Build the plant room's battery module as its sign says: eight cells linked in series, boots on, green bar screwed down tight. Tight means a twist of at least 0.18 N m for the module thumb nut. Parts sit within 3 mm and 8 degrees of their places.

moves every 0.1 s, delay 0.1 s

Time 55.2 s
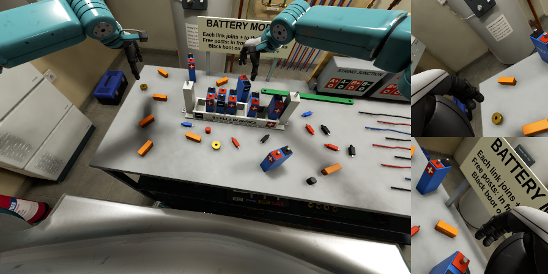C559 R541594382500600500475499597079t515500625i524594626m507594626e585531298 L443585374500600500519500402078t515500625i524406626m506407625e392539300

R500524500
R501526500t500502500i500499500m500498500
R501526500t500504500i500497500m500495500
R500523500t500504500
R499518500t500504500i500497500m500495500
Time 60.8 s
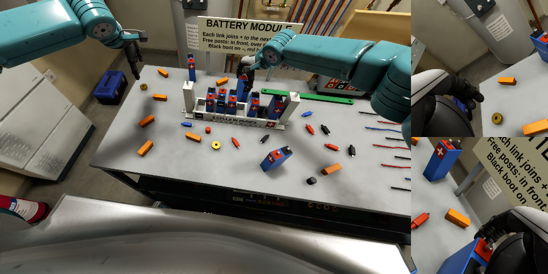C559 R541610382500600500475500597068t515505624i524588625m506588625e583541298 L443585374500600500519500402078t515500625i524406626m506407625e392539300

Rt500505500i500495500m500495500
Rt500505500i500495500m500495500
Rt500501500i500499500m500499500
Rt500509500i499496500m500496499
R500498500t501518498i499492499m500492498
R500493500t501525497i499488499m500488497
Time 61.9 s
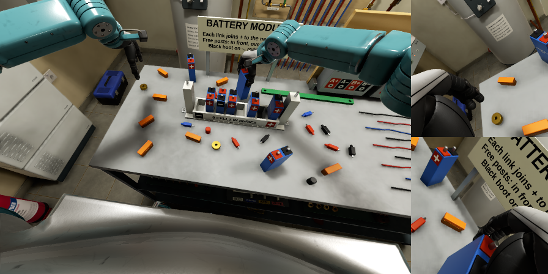C559 R541604382500600500475500597056t515511624i524582625m506582625e584537298 L443585374500600500519500402078t515500625i524406626m506407625e392539300

R500487500
hold
hold
hold
R499488499
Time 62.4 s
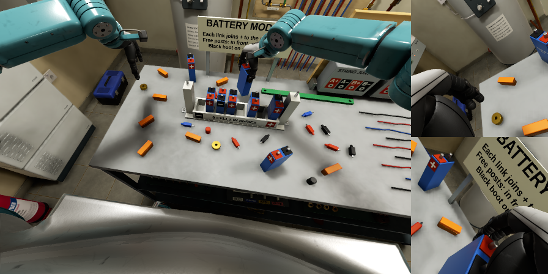C559 R541599382500600500475500597056t515511625i524582625m506582625e585534298 L443585374500600500519500402078t515500625i524406626m506407625e392539300

R496477497
R488463492e502476498
R480455485e501469497
R473448481e499467496
R471446479499499501500e497467496
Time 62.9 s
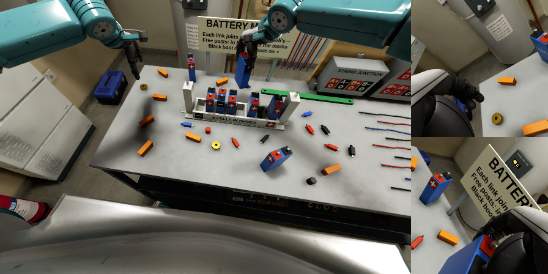C559 R535583378500600501475499597056t515511625i524582625m506582625e586526297 L443585374500600500519500402078t515500625i524406626m506407625e392539300

R471448479
R474452481
R480464485
R488476491
R494488496
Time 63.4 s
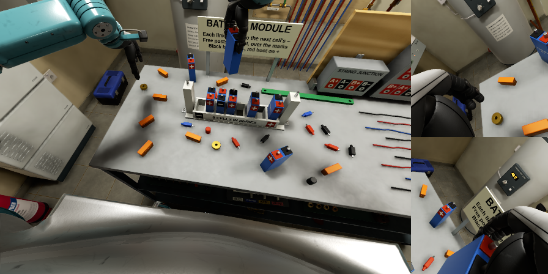C559 R522562369499600500474500597056t515511625i524582625m506582625e583512295 L443585374500600500519500402078t515500625i524406626m506407625e392539300

hold
hold
hold
B501500496
B503501485
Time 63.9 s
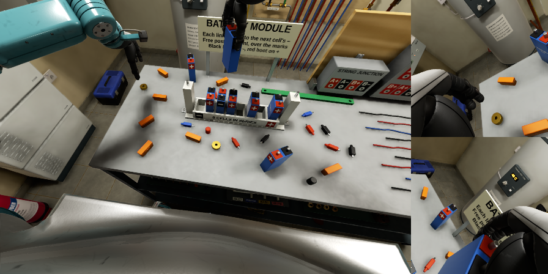C559 R521559368499600500474500597056t515511625i524582625m506582625e582510295 L443585374500600500519500402078t515500625i524406626m506407625e392539300

B506502470
B509503456
B512504444
B513504436
B514504432
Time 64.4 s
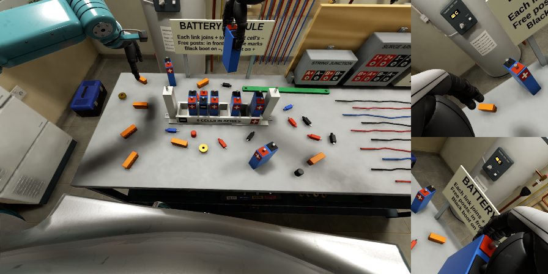C559 R521559368499600500474500597056t515511625i524582625m506582625e580511296 L443585374500600500519500402078t515500625i524406626m506407625e390539297

B514504432
B513504435
Rt500525496m500487498 B512503443
B509502455
B506502469
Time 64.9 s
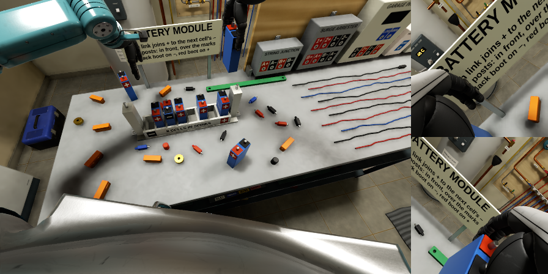C559 R521559368499600500474500597056t515511625i524582625m506582625e581511296 L443585374500600500519500402078t515500625i524406626m506407625e391539298

B503501484
hold
hold
hold
hold
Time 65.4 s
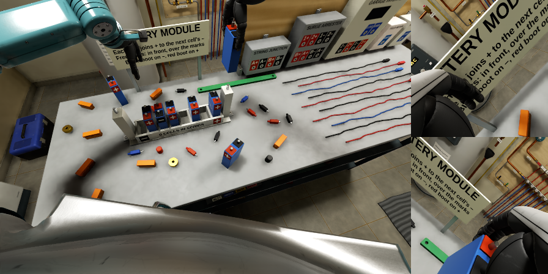C559 R521559368499600500474500597056t514511624i524582625m506582626e582511295 L443585374500600500519500402078t515500625i524406626m506407625e392539300

R499498499 L499500499
R493498495t503525496m500487497 L493502495500497500500
R485499489 L485504490500494500500
R476503482500499500500 L474508484500490500500
R470509478 L465510480500487500500
R466521476 L457512482500484500500
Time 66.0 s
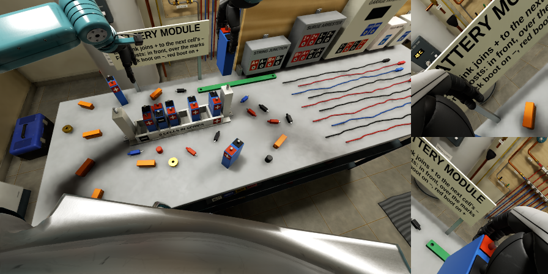C559 R516560365499600500474500597056t515511625i524582625m507582626e580510295 L439587371500600500524500403078t515500625i524406626m506407625e388539297

R467532477e483506506 L454513488499483500500
R476544482e485515508 L456511503499486500500
R485550489500499500500e490521508 L461509518500489501500
R494552495e492524507 L471506529500493501500
R498545498e494523506 L481502532500496500500
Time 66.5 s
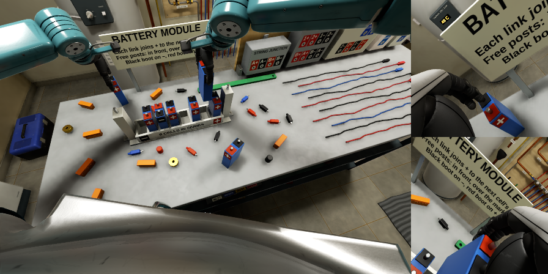C559 R501580354499600500473500596056t515511625i524582625m507582626e573516299 L415593369500600500551500414078t515500625i524406626m506407625e382541289

R500533499e497519504 L489500527
R500520499e498511502 L494499520
R500508500 L497499510
hold
hold
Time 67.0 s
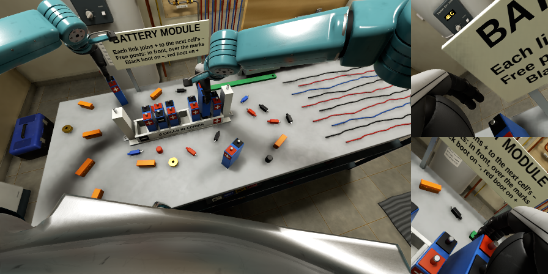C559 R500597354499600500472500596056t515511625i524582625m507582626e571524301 L408594381500600499554499416078t515500625i524406626m506407625e387541295

hold
R500497499
hold
L500504500
L500512500
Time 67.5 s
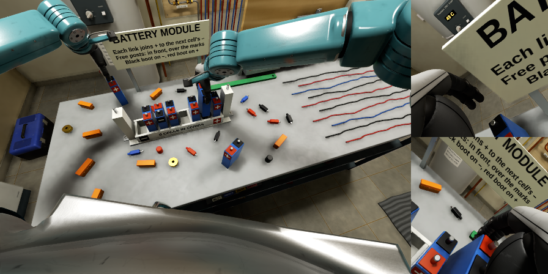C559 R500597354499600500472500596056t515511625i524582625m507582626e571524301 L408594381500600500554500416078t515500625i524406626m506407625e387541295

L500520500
L500525500500500501500
L500526499t500497500i499503500m500505500e503506502
L500524499
L499520500m500505500
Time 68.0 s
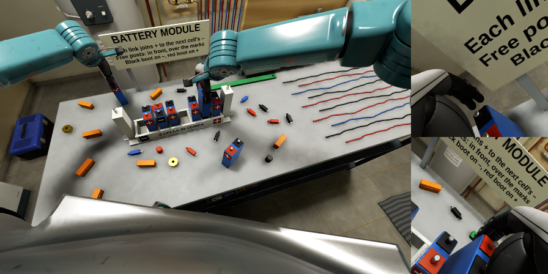C559 R500597354499600500472500596056t515511625i524582625m507582626e571524301 L408605381499600500554500416075t515498625i524408626m506409625e388545295

L500517499t500497500i500503500m500505500
L500510500t500497500m500505500
L500504500t500497500i500503500m500505500
Lt500497500i500503500m500505500
Lt500497500m500505500
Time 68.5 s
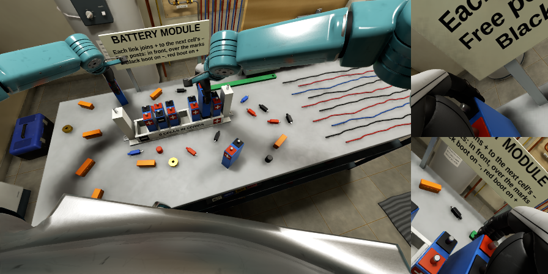C559 R500597354499600500472500596056t515511625i524582625m507582626e571524301 L408612381499600500554500416066t515495625i524411626m506416625e389547296

R500501499 Lt500497500i500503500m501500500
R500506499501500499500 Lt500497500i500503500m500499500
R500513498501500498500 L500496499t500497500
R500517499 L500489499t500497500i500503500
R500518500 L500481500t500501500i500504500
R500515500 L501474500
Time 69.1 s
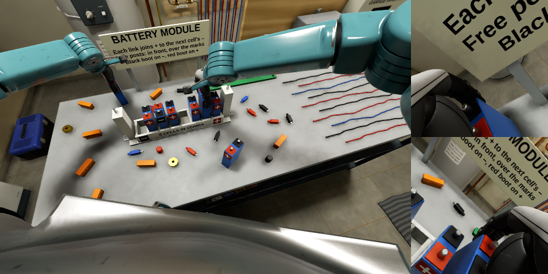C559 R500602353501600500472500596056t515511625i524582625m507582626e570528301 L408610381500600500554500416061t515491625i524416626m506416625e389547296

R500511499 L500473499t500496500i500500499m500503500
R500508499 L500478499t501486499i500505499m500507499
R500505499 L500488499t501476497i499508499m500511498
L500495500t501476496i499512499m500513497
R500499500 Lt499503501i500502501m500502501
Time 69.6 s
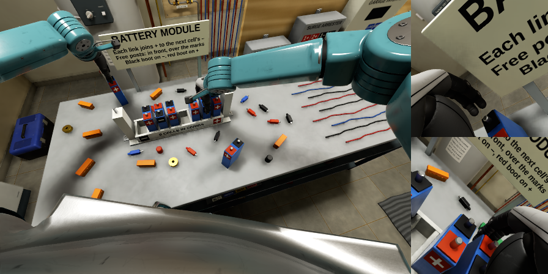C559 R500609353501600500472500596056t515511625i524582625m507582626e569533302 L408599381499600500554500416044t516480624i523421625m506422625e387543295

Lt499505502i501503501m500502502
Lt499504502i501503501m500502502
hold
Lt500495500i500506500m500505500
Lt500495500i500506500m500505500
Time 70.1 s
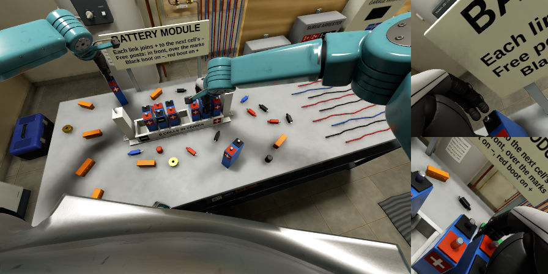C559 R500609353501600500472500596056t515511625i524582625m507582626e569533302 L408599381499600500554500416031t515475624i524429626m506429625e387543295

Lt500495500i500506500m500505500
Lt500495500i500506500m500505500
Lt500496500i500506500m500505500
Lt500496500i500506500m500505500
Lt500496500i500507500m500505500
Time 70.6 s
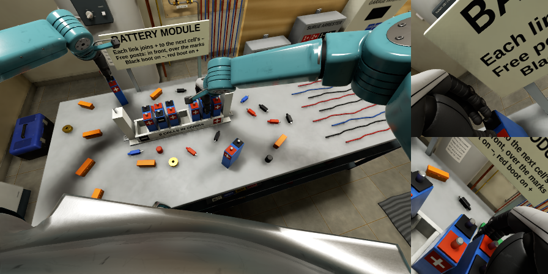C559 R500609353501600500472500596056t516511625i524582625m507582626e569533302 L408599381499600500554500416016t515468625i524438626m506437625e387543295

Lt500496500i500507500m500505500
Lt500495500i500507500m500505500
Lt500495500i500506499m500505500
R500501500t501518498i499491499m499491498 L500499500t500503500i500494499m500497500
R500500500t500505500i500497500m500497500 L500494500t500510500i500486501m500490500
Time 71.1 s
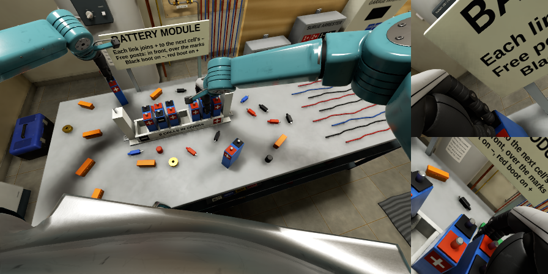C559 R500609353501600500472500596056t516511625i524582625m507582626e569533302 L408599381500600500554500416003t515463625i524446626m506443626e387543295

R500499499t500499500i500501500m500501500 L500490500t500516500i500483501m500484500
Rt500499500i500501500m500501500 L500489500500500499500t500518500i500481500m500482500
R500497499t500498500i500502500m500502500e499495500 L500490500t500519500i500482499m500482500
R500490499t500498500i500502500m500502500e499490500 L500493500t500519500i500480499m500482500
R500481500t500494500i500506500m500506500 Lt500519500i500481500m500482500
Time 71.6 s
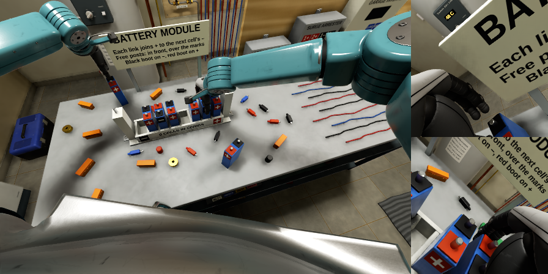C559 R500609353501600500472500596061t516508625i524584625m507584626e569532302 L408594381500600500554500416041t515481625i524426626m506424626e387542295

R501473500i500508500m500507499 Li500487500
R501469499500499500500t500497500i499504500m500504500
R502469495500493500500t500496500i499504500m500505500
R505474489499485500500
R511486479499473500500i500502500e532487491
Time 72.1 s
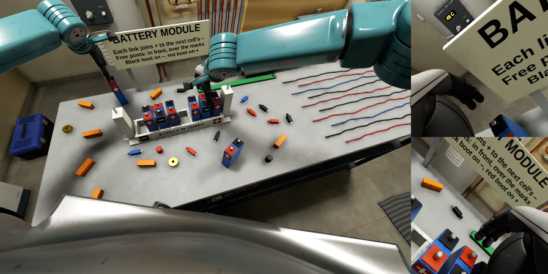C559 R501595352501600501469499595073t516503625i524591626m507591626e572524300 L408594381500600500554500416078t515500625i524407626m506407626e387541295

R515496471500463500500e538493489
R516501468500459500500e538499488
R516502469499459500500
R515502471499460500500
R515502470499461500500
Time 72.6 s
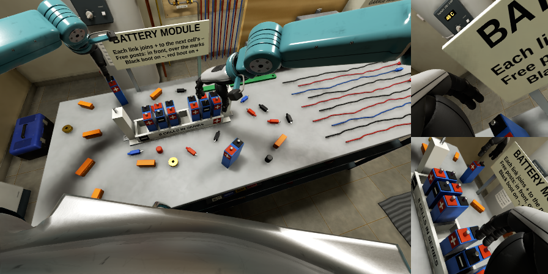C559 R507592340501600501423500564078t516500625i524593626m507594626e590521295 L408594381500600500554500416078t515500625i524407626m506406626e387541295

R516503469499459500500
R516503467499457500500
R516503467499456500500e507522497
R516502467498456500500e502515499
R516502468498458500500e498512501
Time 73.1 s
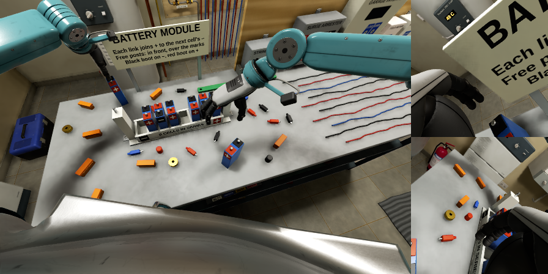C559 R515592324500600501400500495078t516500625i524593626m507594626e599533291 L408594381500600500554500416078t515500625i524407626m506406626e387541295

R515502469499460500500e496509502
R512502475499467499500e494505503
R509502482499477499500e493503504
R505502490499487499500
hold
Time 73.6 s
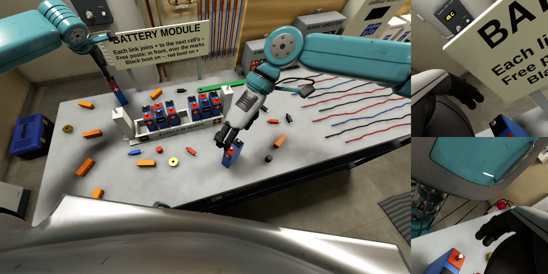C559 R523593308500600500428500431078t516500625i524593626m507594626e598537292 L408594381500600500554500416078t515500625i524407626m506406626e387541295

hold
hold
L500508500
L500517500
L500524500
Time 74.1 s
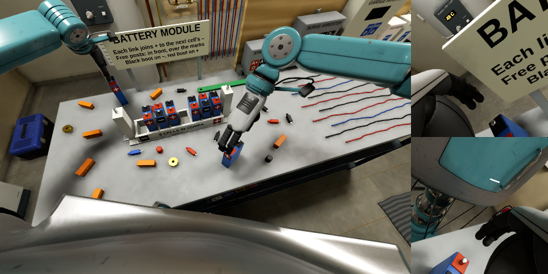C559 R523593307500600500431500428078t516500625i524593626m507594626e598537292 L408594381500600500554500416078t515500625i524407626m506406626e387542295

L500527500t500499500i500501500m500502500e502506501
L500526500t500497500i500503500m500505500
L500523500
L500519500t500497500i500503500m500505500
L500513500t500497500i500503500m500505500
